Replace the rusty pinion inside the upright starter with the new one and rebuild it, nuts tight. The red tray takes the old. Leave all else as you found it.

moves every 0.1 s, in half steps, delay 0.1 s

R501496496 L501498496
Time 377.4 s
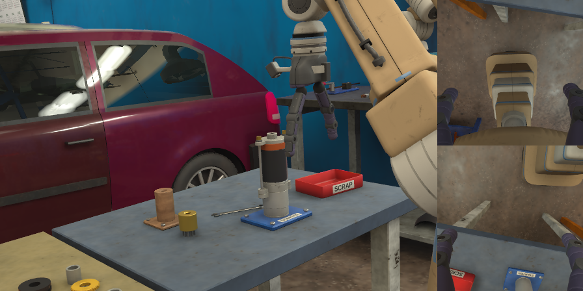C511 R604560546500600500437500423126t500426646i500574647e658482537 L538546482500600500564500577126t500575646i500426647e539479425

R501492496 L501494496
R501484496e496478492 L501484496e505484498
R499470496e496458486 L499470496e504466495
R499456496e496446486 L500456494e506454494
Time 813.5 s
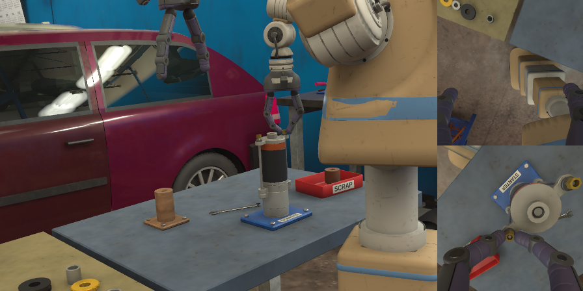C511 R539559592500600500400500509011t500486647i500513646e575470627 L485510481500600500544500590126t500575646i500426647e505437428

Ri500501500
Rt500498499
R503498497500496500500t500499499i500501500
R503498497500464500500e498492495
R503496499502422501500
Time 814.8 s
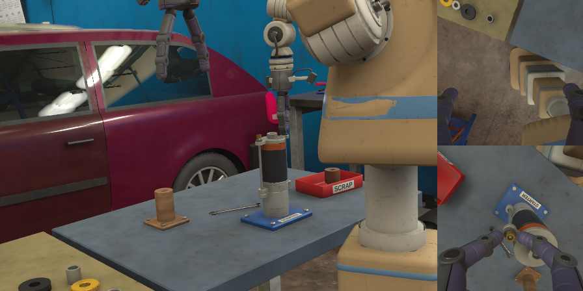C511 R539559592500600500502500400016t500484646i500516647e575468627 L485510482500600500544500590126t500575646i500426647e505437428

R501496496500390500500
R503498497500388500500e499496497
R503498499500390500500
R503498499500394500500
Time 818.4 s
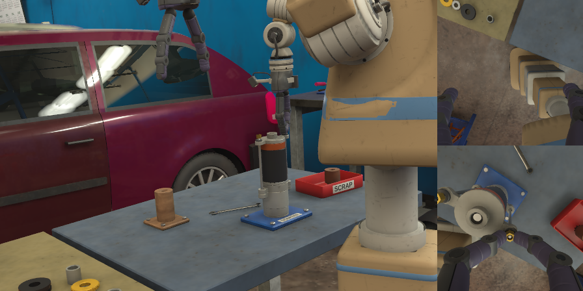C511 R539559592500600500552500585006t500488646i500511646e575466625 L485510481500600500544500590126t500575646i500426647e505437428

R503498499500608500500e498500499
R503496499500608500500
R503496499500608500500
R503496499500608500500
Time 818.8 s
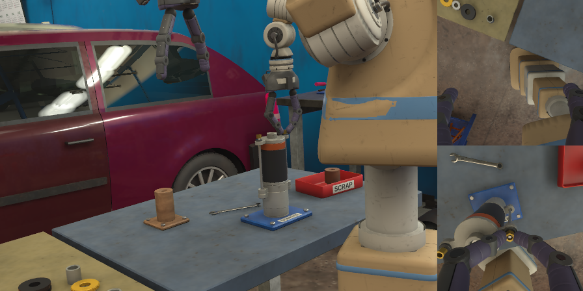C511 R539559592500600500599500512006t500488646i500511646e575466626 L485510481500600500544500590126t500575646i500426647e505437428

R503496499500610500500e498502499
R503498499501608498500
R504496499501606498500
R504496499500608500500e500502500
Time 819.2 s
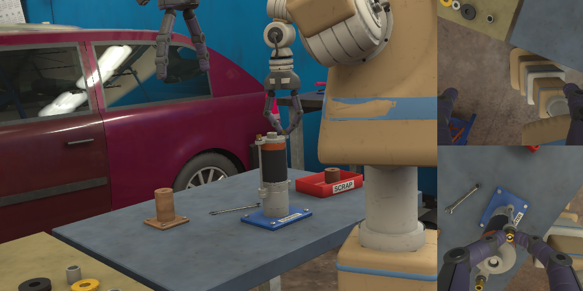C511 R539559592500600500578500437006t500488646i500511646e575467626 L485510481500600500544500590126t500575646i500426647e505437428

R503496499500610500500
R503496499500610500500
R503496499500608500500
R503496499500606500500e498500499
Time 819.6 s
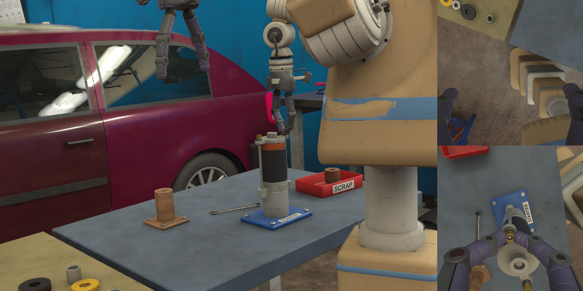C511 R539559592500600500517500401006t500488646i500511646e575468627 L485510481500600500544500590126t500575646i500426647e505437428

R503496499500608500500
R503496499500610500500
R503496499500608500500e498502499
R503496499500608500500
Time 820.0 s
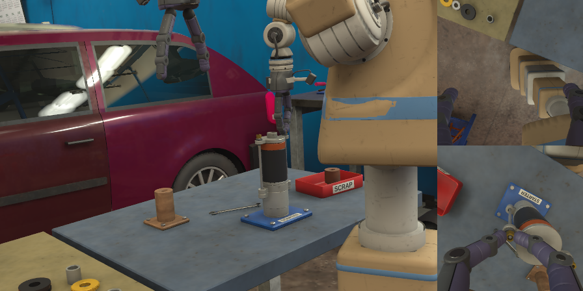C511 R539559592500600500441500419006t500488646i500511647e575468627 L485510481500600500544500590126t500575646i500426647e505437428

R503496497500610500500
R503496497500610500500
R503496499500604500500e498500499
R503496499500572500500
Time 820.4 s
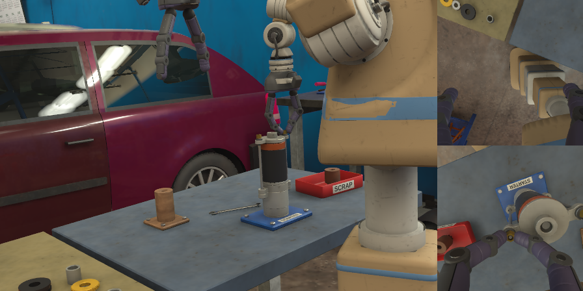C511 R539559592500600500400500497006t500489646i500512647e574469627 L485510482500600500544500590126t500575646i500426647e505437428

R503496499500528500500
hold
hold
hold
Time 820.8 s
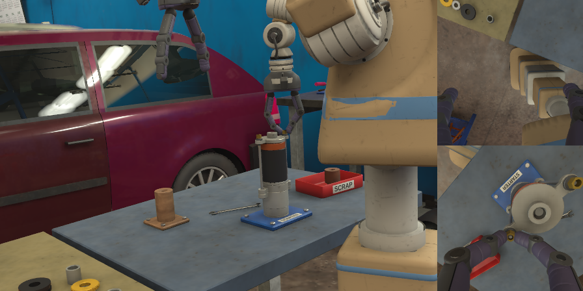C511 R539559592500600500400500509006t500489646i500512647e574469627 L485510481500600500544500590126t500575646i500426647e505437428

hold
R501494496
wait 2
Rt500506497i500491496
Rt500502499i500496499
Rt500499500i500501500
Rt500497500i500503500
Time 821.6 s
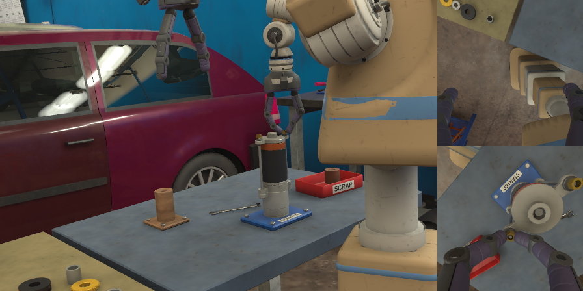C511 R539559592500600500400500509008t500488646i500512647e574469627 L485510482500600500544500590126t500575646i500426647e505437428

Rt500496500i500504500
hold
hold
hold
R503498499500498500500
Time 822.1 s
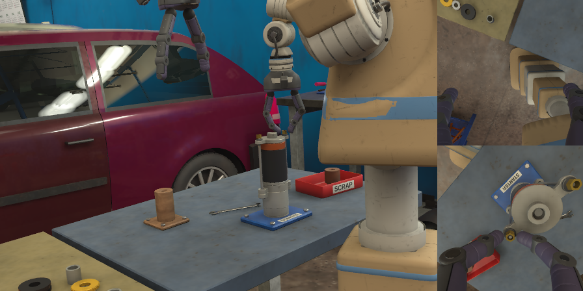C511 R539559592500600500400500509016t500484646i500516647e574469627 L485510481500600500544500590126t500575646i500426647e505437428

R503498499500468500500
R503496499499432502500
R503496499499414502500
R503496499500406500500e498494495
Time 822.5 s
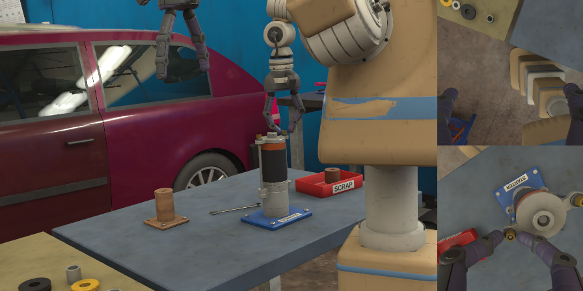C511 R539559592500600500405499468016t500484646i500516647e575469627 L485510481500600500544500590126t500575646i500426647e505437428

R503498499502406501500
R501498498500408500500
R501500498500436500500
R503498499500472500500
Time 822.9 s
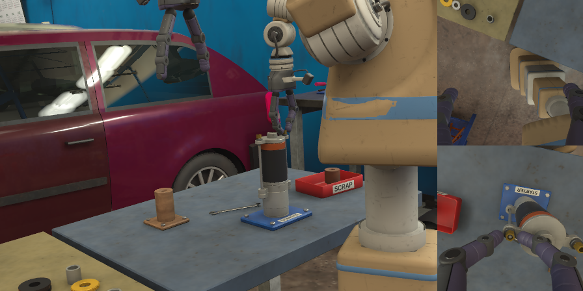C511 R539559592500600500442500419016t500484646i500516647e575468627 L485510481500600500544500590126t500575646i500426647e505437428

R503498497
hold
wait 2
Rt500506500i500494500
hold
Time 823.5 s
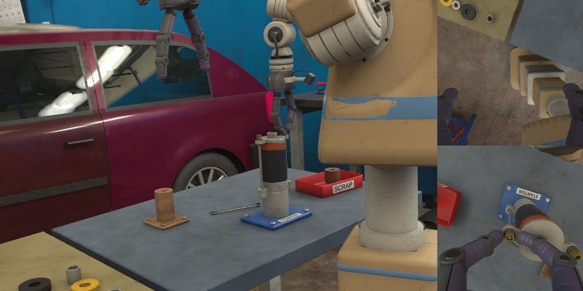C511 R539559592500600500443500418014t500485646i500515647e575468627 L485510481500600500544500590126t500575646i500426647e505437428

R502498501t500506500i500494500
Rt500500499i500493499
R501498498t500504498i500494497
Rt500507497i500489495
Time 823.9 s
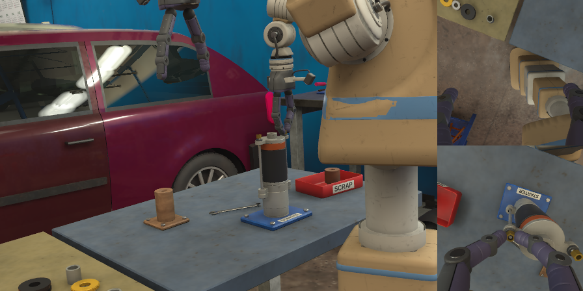C511 R539559592500600500443500418007t500487646i500511647e575468627 L485510481500600500544500590126t500575646i500426647e505437428

R503498499500514500500t500509497i500489495
R503498499500546500500e499496497
R501498498500574500500i500489495
R501496498500584500500
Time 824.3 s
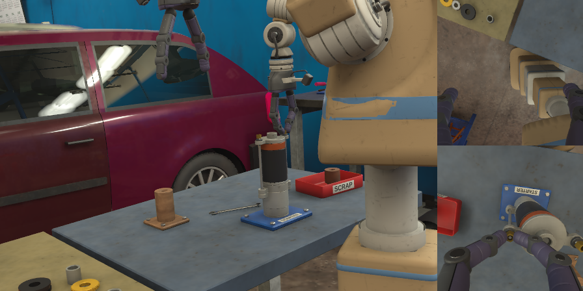C511 R539559592500600500420500440006t500488646i500511647e575468627 L485510481500600500544500590126t500575646i500426647e505437428

R502496501500586500500
R502498501500588500500
R502498501502574501500e497498497
R503498499502542501500
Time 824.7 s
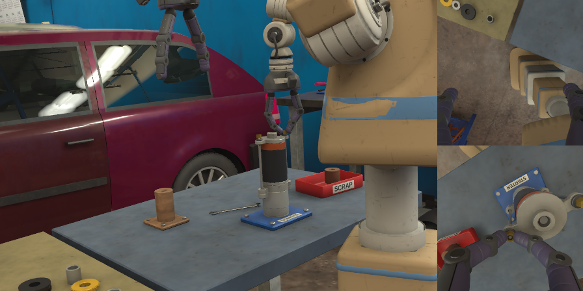C511 R539559592500600500400500496006t500489646i500511647e574469627 L485510481500600500544500590126t500575646i500426647e505437428

hold
hold
hold
hold
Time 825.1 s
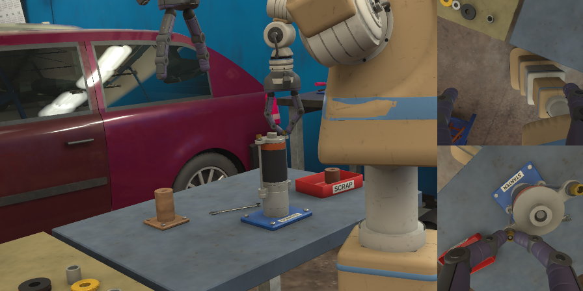C511 R539559592500600500400500501008t500488646i500512647e574469627 L485510481500600500544500590126t500575646i500426647e505437428

Rt500505498i500493497
Rt500501499i500498499
Rt500498500i500501500
Rt500496500i500503500
Rt500494500i500506500
hold
Ri500503500
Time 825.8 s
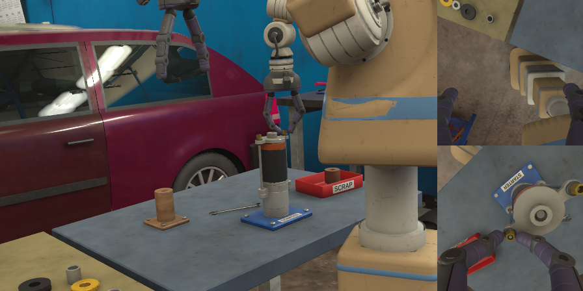C511 R539559592500600500400500501018t500482646i500517647e574469627 L485510481500600500544500590126t500575646i500426647e505437428

R501496498
R501494498
R503484499
R503476499
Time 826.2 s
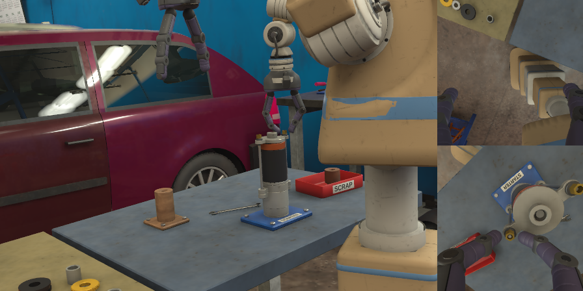C511 R539557592500600500400500501020t500481646i500518647e575468627 L485510481500600500544500590126t500575646i500426647e505437428

R503472499
R503476499
R503486499
R501494498
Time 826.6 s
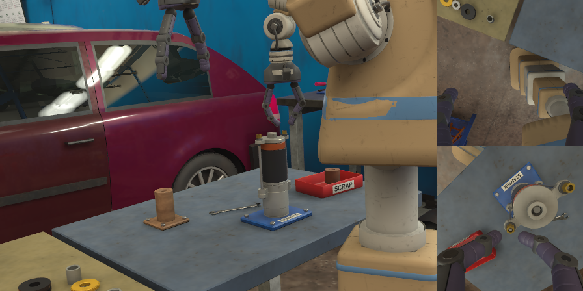C511 R539554592500600500400500501020t500481646i500518647e577466626 L485510481500600500544500590126t500575646i500426647e505437428

hold
hold
hold
R503498499500456500500t500501500i500499500
R503498499500410500500
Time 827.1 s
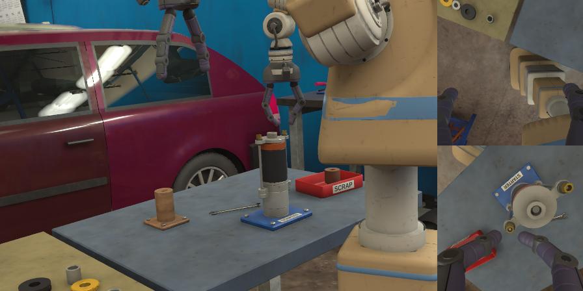C511 R539554592500600500401500489019t500482646i500518647e576466626 L485510481500600500544500590126t500575646i500426647e505437428

R503496499500392500500e501496498
R501496498500394500500t500501500
R501498498500394500500
R503498499500394500500e499496497
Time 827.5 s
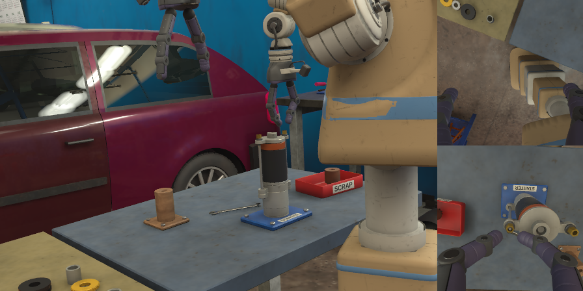C511 R539553592500600500438500421017t500483646i500517647e577465626 L485510481500600500544500590126t500575646i500426647e505437428

R503498499500392500500
R503498499500390500500
R503498499500394500500
R503498499500394500500e499494496
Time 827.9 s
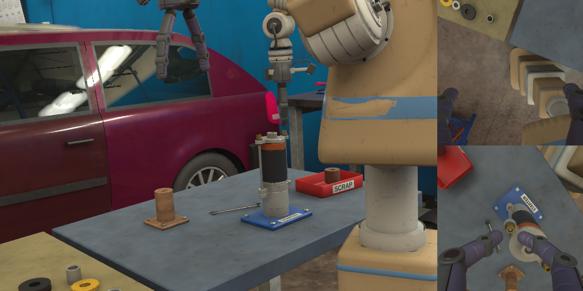C511 R539554592500600499523499403017t500483646i500517647e577465626 L485510481500600500544500590126t500575646i500426647e505437428

R501498498500394500500
R501496498502392501500
R503496499501392503500
R503498499499392502500e499496496
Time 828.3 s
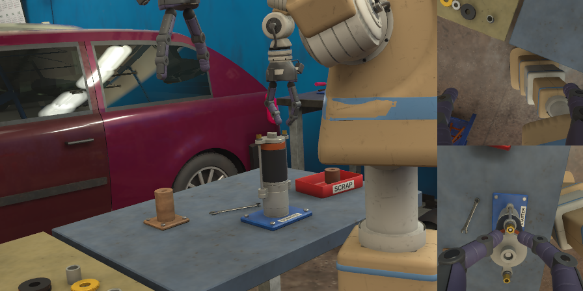C511 R539553592500600500581500441017t500483646i500517647e577464626 L485510481500600500544500590126t500575646i500426647e505437428

R503498499500394500500
R501496498500394500500
R501498496500392500500
R503498499500390500500e498494495
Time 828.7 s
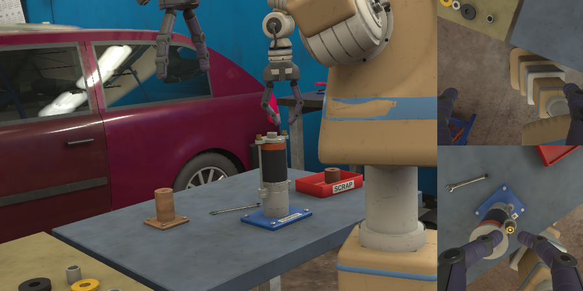C511 R539553592500600500599500517017t500483646i500517647e577463625 L485510481500600500544500590126t500575646i500426647e505437428

R503498499500394500500
R503496499499392502500
R503496499499394502500
R501496498502398501500e496494494
